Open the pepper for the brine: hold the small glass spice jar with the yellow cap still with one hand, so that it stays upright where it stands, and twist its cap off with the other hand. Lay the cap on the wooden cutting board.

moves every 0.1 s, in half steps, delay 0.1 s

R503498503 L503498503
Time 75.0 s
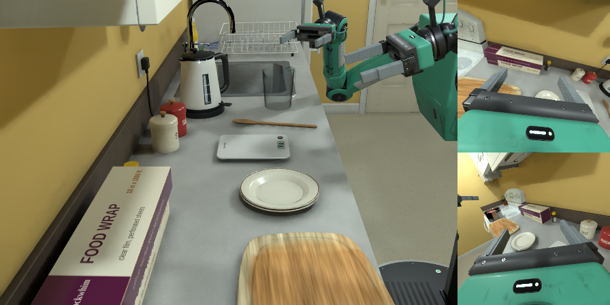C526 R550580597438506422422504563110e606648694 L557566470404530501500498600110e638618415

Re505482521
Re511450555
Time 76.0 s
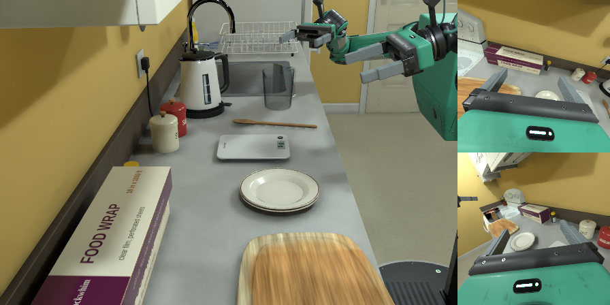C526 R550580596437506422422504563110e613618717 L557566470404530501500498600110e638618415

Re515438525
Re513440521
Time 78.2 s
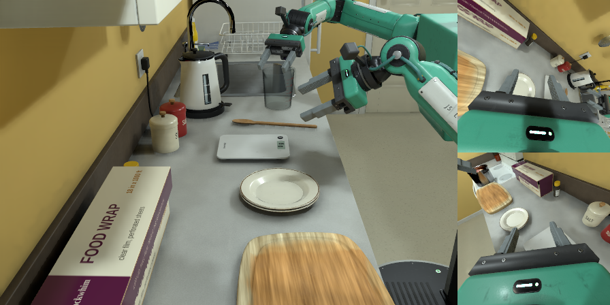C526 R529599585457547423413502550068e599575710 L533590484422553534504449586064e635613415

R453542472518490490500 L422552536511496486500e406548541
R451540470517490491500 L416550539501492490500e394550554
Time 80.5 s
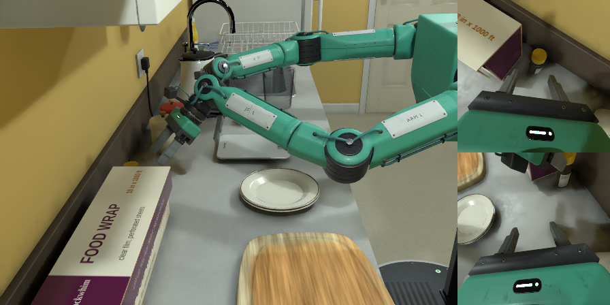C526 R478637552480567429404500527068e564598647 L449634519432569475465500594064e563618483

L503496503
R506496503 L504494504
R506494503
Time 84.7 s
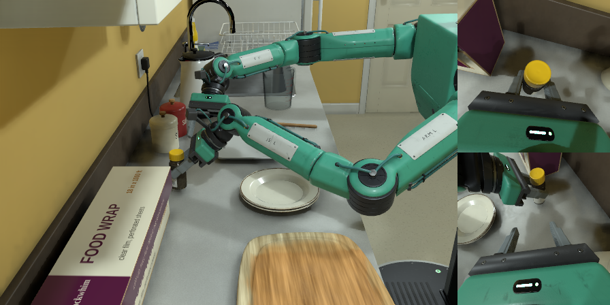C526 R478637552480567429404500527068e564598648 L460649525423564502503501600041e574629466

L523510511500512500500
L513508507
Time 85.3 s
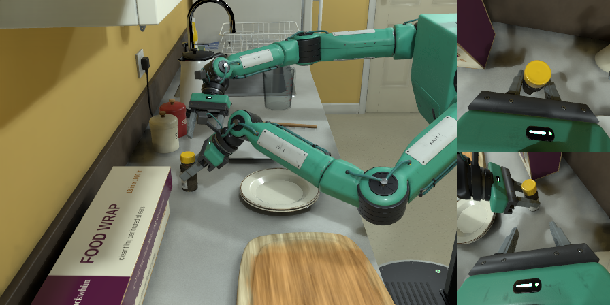C526 R478637552480567429404500527068e564598648 L466651527424565510513500599041e577631462

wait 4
L502498504
L502504504
L503496503
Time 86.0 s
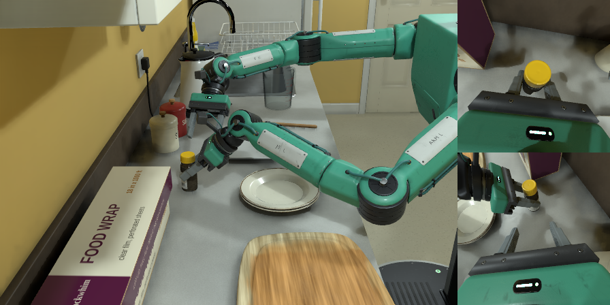C526 R478637552480567429404500527068e564598648 L466651528424564510513500599041e577631462

hold
hold
hold
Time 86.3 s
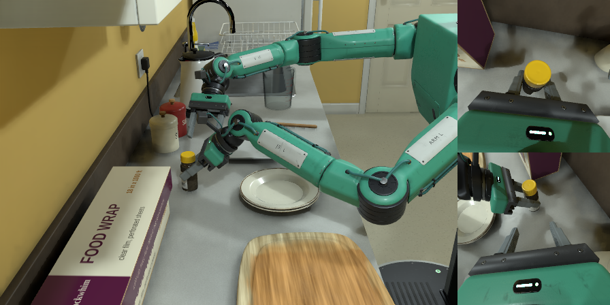C526 R478637552480567429404500527068e564598648 L466651528424565510513500599041e577631462

hold
hold
L501498501500500500521
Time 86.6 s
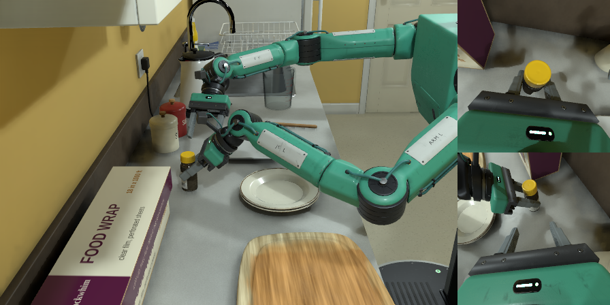C526 R478637552480567429404500527068e564598648 L466651528424565510513500599041e577631462

hold
hold
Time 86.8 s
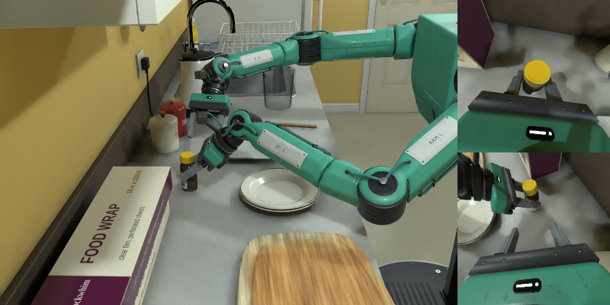C526 R478637552480567429404500527068e564598648 L466651527424565510513500599063e577631462

hold
hold
L503494500500498497500
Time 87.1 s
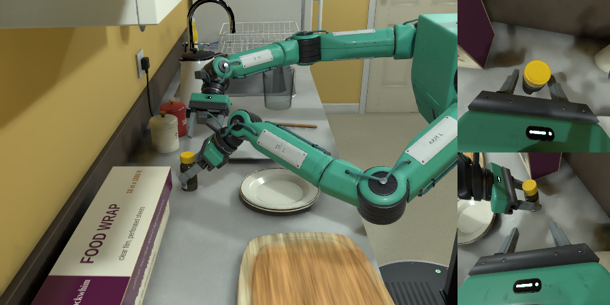C526 R478637552480567429404500527068e564598648 L466651527424565510513500599062e577631462

L504490501500498492500
R503502494497502500500 L504484501500496483500
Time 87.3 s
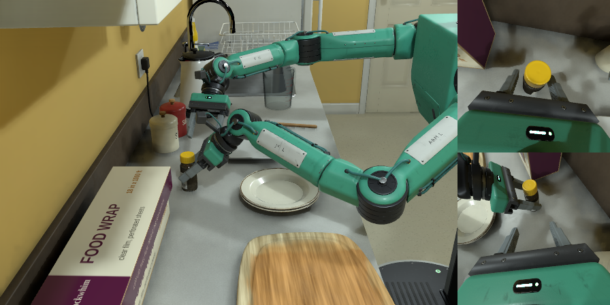C526 R478637552480567429404500527068e564598648 L466651527426567509512500599062e576630462

R500506486494504503500 L504478501499492475500
R496514469489508506500 L504474501498492470500
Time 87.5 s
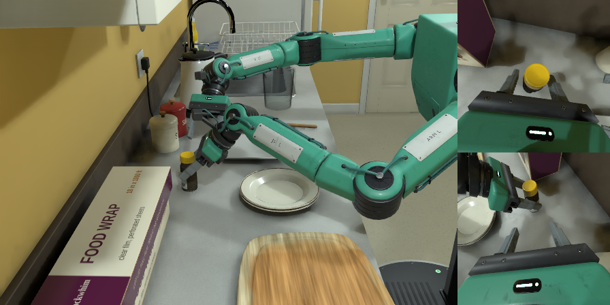C526 R478638550478566428404500528068e564599647 L466649527433574507509499600062e574627465

R492522454483514506500 L507470501498492468500
R490528444482516508500 L508472500498490465500
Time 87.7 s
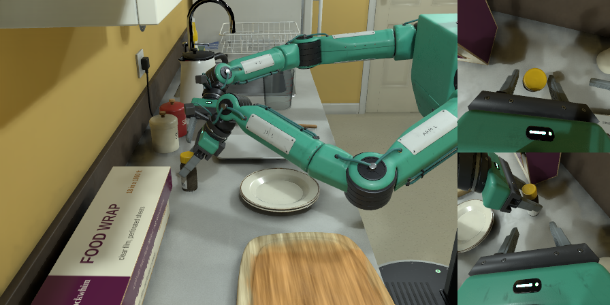C526 R477641545473561425406499533068e564603645 L466646527442581504506499600062e570623469

R490528438480516509500 L509474503498490465500
R487528441478516509500 L509480503499490466500
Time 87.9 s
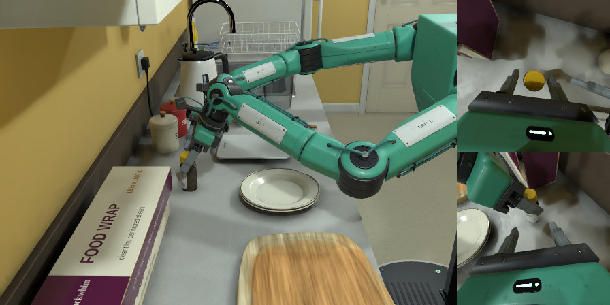C526 R475644538467554423408499539068e565607641 L467643527453588501502500600062e566618474

R487524447478514509500 L509486503502490466500
R486518454479508510500 L509492503502492466500
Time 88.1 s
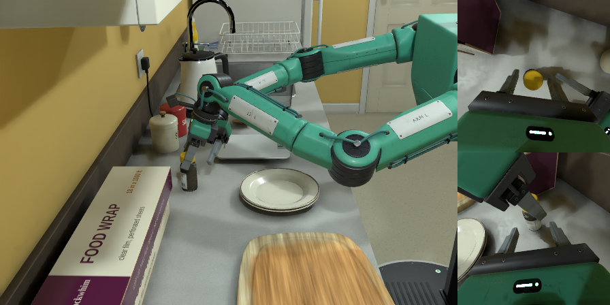C526 R474646533463548421410500543068e565610639 L467642527462593500499500600062e565616476

R486512459479504510500 L509494503502492466500
R488510466480504509500 L509494503502492466500
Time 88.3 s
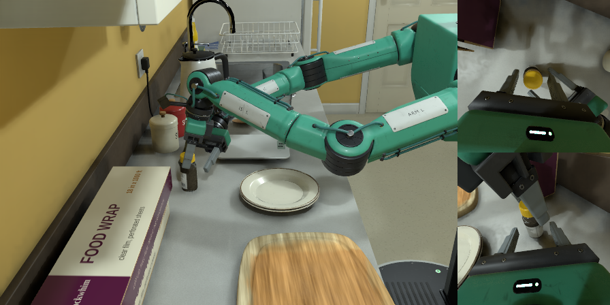C526 R471648527459539418411500545068e567618631 L468642527478598500495499600062e560610485

R489508473485502507500 L507492504502492469500
R495504482490502507500 L509492505502492474500
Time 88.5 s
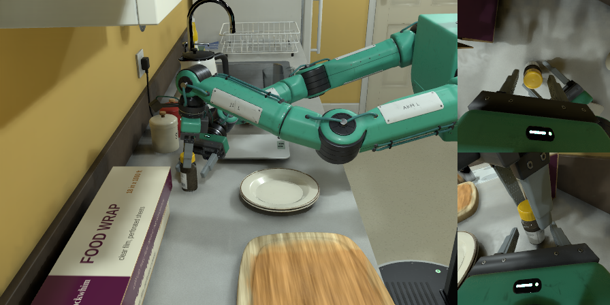C526 R470649525457534416411500546068e568620628 L468642527488599500493499600062e559608488

R501500493 L507494504501494482500
R503496500 L506496503500498489500
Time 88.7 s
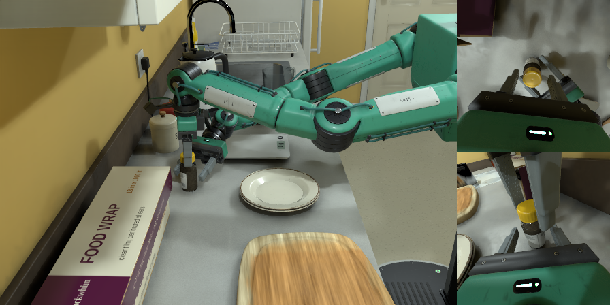C526 R469650523456531416411499546068e569623623 L468641527497600501489499599062e557604494

R504494501497500500500
hold
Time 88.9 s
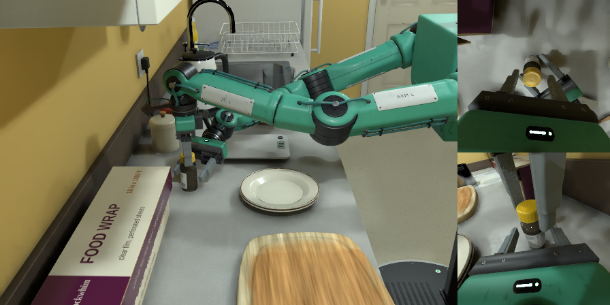C526 R469650523456530415411500546068e569624623 L469641527501600500489500599062e556601498

hold
L504498501
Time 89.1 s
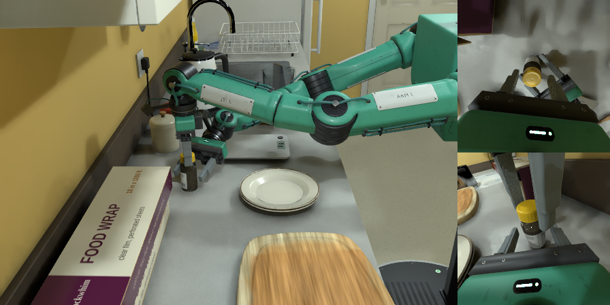C526 R469650522456529415411500546068e569624623 L469641527500600500489500599062e556601498

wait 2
R504494504
hold
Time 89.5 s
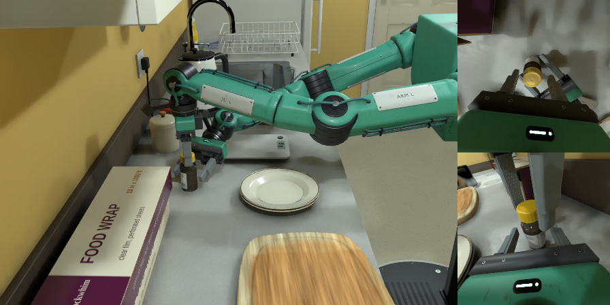C526 R469650523456529415411500546068e569624623 L469641527500600500489500599062e557601498

R506496503
hold
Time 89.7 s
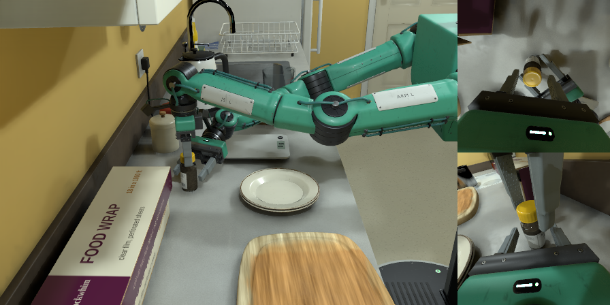C526 R469650523456529415411500546068e569624623 L469641527500600500489500599062e557601498

hold
R503494500 L504496498
R500492497 L503496497
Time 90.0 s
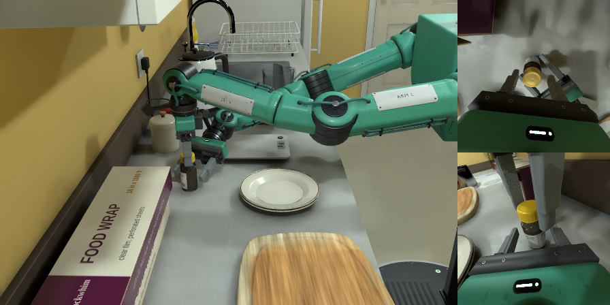C526 R469650523456530415411500546068e569624623 L469641527500600500489500599062e557601498

L504496498
hold
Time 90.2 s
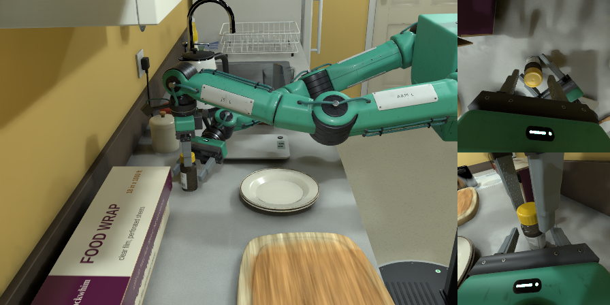C526 R468649522456529415411500546068e569623621 L469641526500600500489500599062e557601498

hold
hold
hold
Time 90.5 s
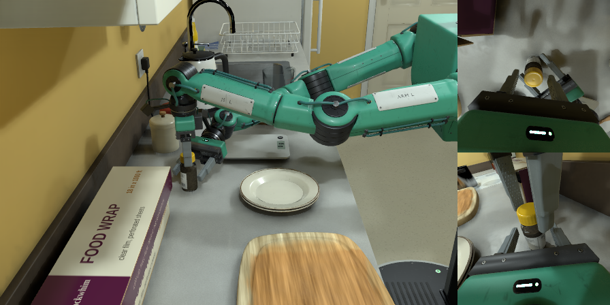C526 R468649522456529415411500546068e569623621 L469641527500600500489500599062e557601497

hold
L506498500
hold
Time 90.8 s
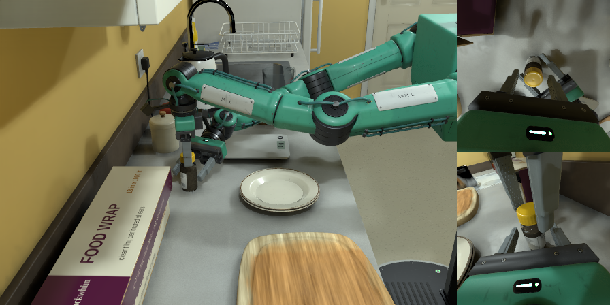C526 R468650522456529415411500546068e569623622 L469641526500600500489500599062e557601497

hold
hold
R506496503500500500460
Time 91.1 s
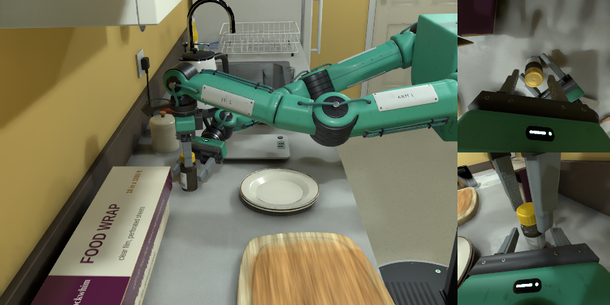C526 R468650522456530415411500546068e569623622 L469641526500600500489500599062e557601497

R506496503500500500460
R503496503500500500460
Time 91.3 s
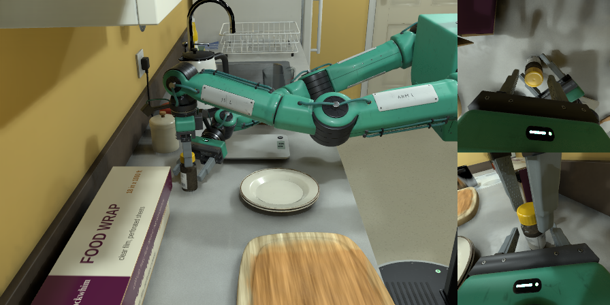C526 R468650522456530415411500546044e569623622 L469641526500600500489500599062e557601497

R503496503500500500460
R506496503500500500490
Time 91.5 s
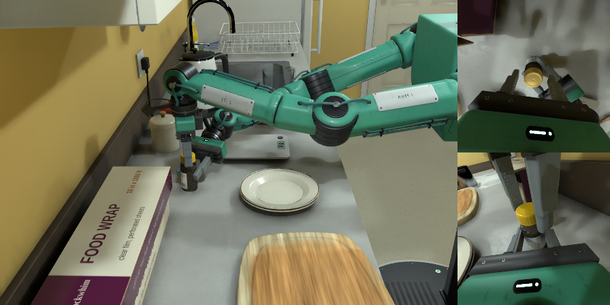C526 R468650522456530415411500546042e569623621 L469641526500600500489500599062e557601497

R506496503501500501490
R506496503501500501490
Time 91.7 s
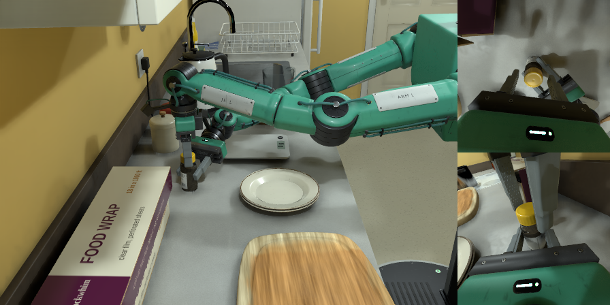C526 R468650522456530415411500546042e569623621 L469641526500600500489500599062e557601497

hold
hold
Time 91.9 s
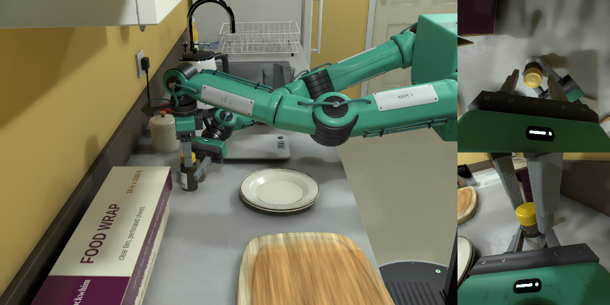C526 R468650522456530415411499546042e569623622 L469641526500600500489500599062e557601497

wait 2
L504496501500500500460
L504496501500500500460
L506496503500500500460
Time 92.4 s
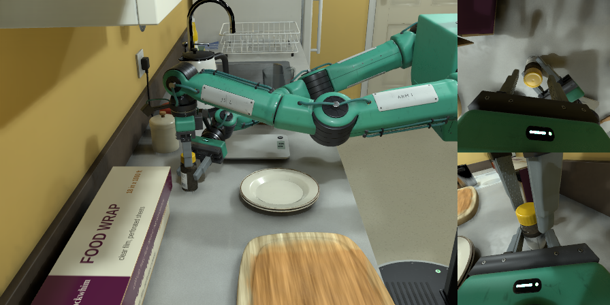C526 R468650522456530415411499546042e569623622 L469641526500600500489500599050e557601497

L506498503500500500461
hold
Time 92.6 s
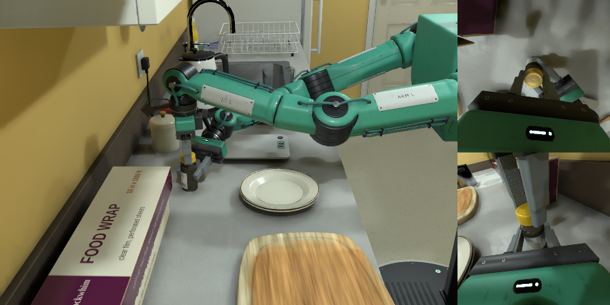C526 R468650522456530415411499546042e569623622 L469641526500600500489500599038e557601497

hold
L504498504500492500500
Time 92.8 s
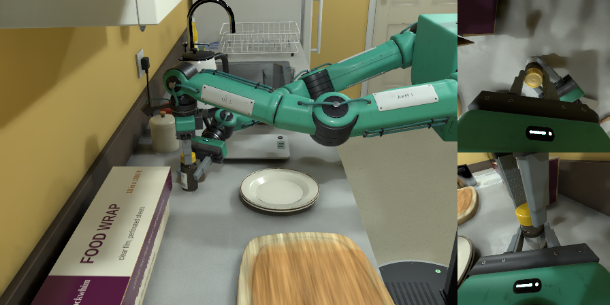C526 R468650522456530415411499546042e569623622 L469641526500600500489500599038e557601497

L504498504500476500500
L504498501500454500500
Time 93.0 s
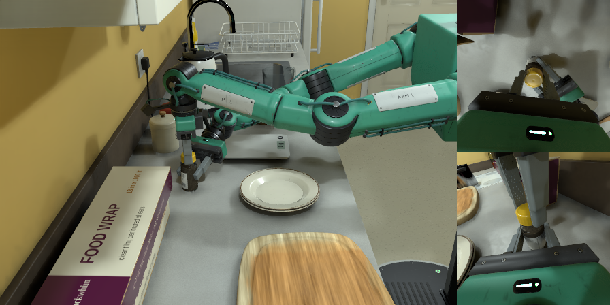C526 R468650522457530415411500545042e569623622 L469641526500600500482500598038e557601497

L504498501500432500500
L504498501500412500500
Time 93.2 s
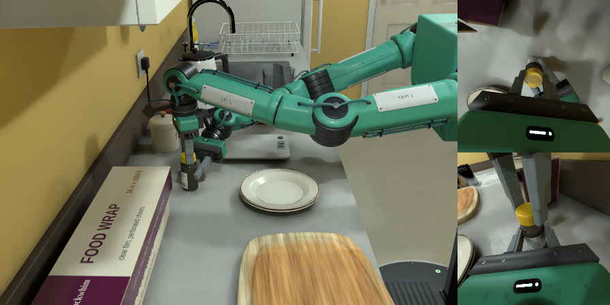C526 R468650522457530415411500545042e569623621 L469641526500600500459500591038e557602497

L503498503499400499500
L504498504499394499500
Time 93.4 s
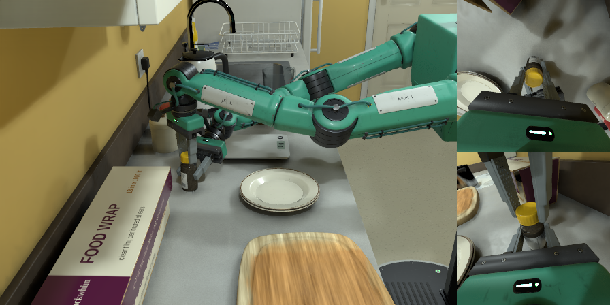C526 R468650522456530415411500546042e569623622 L469641526500600500436500577038e557602497

L504498504499392499500
R504496501 L506498503499394499500
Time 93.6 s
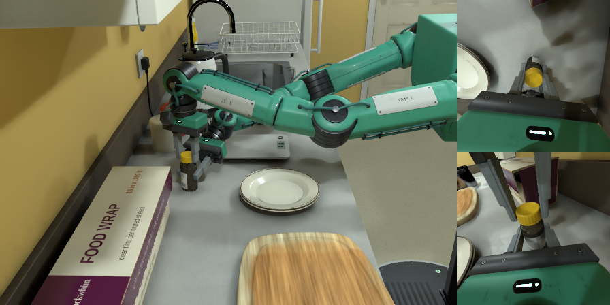C526 R468650522456530415411501546042e569623622 L469640526500600500406500535038e557604499

L506498503499394499500
L506498503499394499500
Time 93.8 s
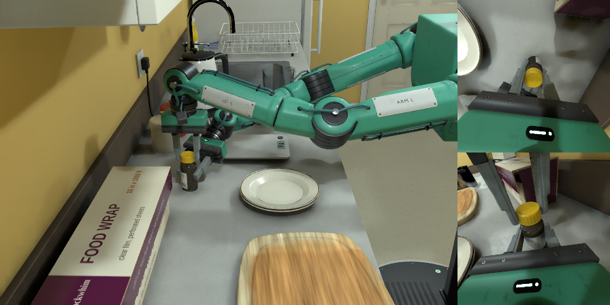C526 R468650522456530415411501546042e569623622 L469640526499600500400499495038e557605499

R504496501500500503500 L506498503500394497500e496492516
L506498503500392497500
